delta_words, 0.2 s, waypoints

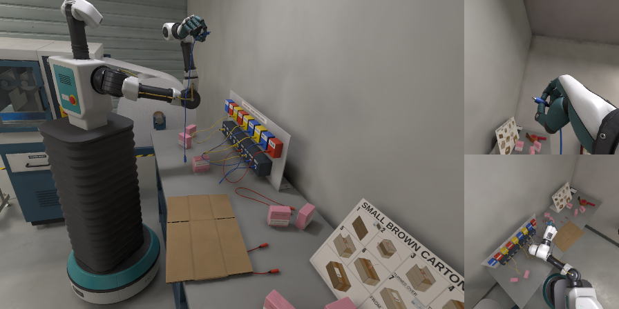R -96 70 1122, 76 42 -50, 8 -82 -57, 0, tips 18 37 105, 19 57 107, 7 44 64, -10 41 58, -20 39 54. Base. Camera 764, 4 47 88, 100 -9 0

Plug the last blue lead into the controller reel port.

R right 2 down 1 near 1 tipaway 0t504523485i506476481m500500500r500500499l500500500 B510510504
